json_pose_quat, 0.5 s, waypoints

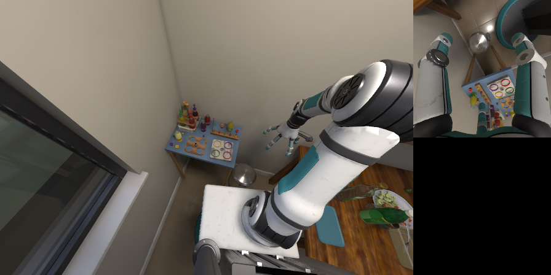R 473 -176 275, 0 0 -100, 0 100 0, 158, tips 0 -90 147, 85 -28 147, 53 73 147, -53 73 147, -85 -28 147. Base. Camera 12 193 945, 55 6 -83, 10 -99 0
{"arm": {"position": [0.473, -0.176, 0.275], "rotation": [0.001, 0.000, -1.000, 0.000], "gripper": 0.158, "thumb": [0.000, -0.090, 0.147], "index": [0.085, -0.028, 0.147], "middle": [0.053, 0.073, 0.147], "ring": [-0.053, 0.073, 0.147], "little": [-0.085, -0.028, 0.147]}, "base": [0.000, 0.000, 0.000]}

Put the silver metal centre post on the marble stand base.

{"arm": {"position": [0.472, -0.179, 0.275], "rotation": [0.001, 0.000, -1.000, -0.002]}, "base": [0.005, 0.028, -0.001]}
